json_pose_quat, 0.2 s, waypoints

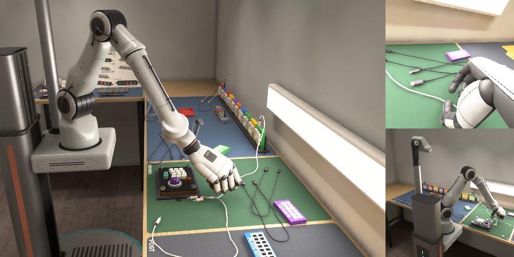R 603 -290 28, 24 25 -94, 74 -67 1, 9, tips 24 45 154, 25 88 157, 9 62 105, -14 57 93, -30 56 84. Base. Camera 350 -1356 659, 12 93 -35, 99 -13 1
{"arm": {"position": [0.603, -0.290, 0.028], "rotation": [0.069, -0.900, -0.398, -0.162], "gripper": 0.009, "thumb": [0.024, 0.045, 0.154], "index": [0.025, 0.088, 0.157], "middle": [0.009, 0.062, 0.105], "ring": [-0.014, 0.057, 0.093], "little": [-0.030, 0.056, 0.084]}, "base": [0.000, 0.000, 0.000]}

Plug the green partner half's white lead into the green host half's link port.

{"arm": {"position": [0.604, -0.290, 0.005], "rotation": [0.072, -0.900, -0.399, -0.163], "gripper": 0.008, "index": [0.024, 0.088, 0.157], "ring": [-0.014, 0.058, 0.093], "little": [-0.030, 0.055, 0.084]}}
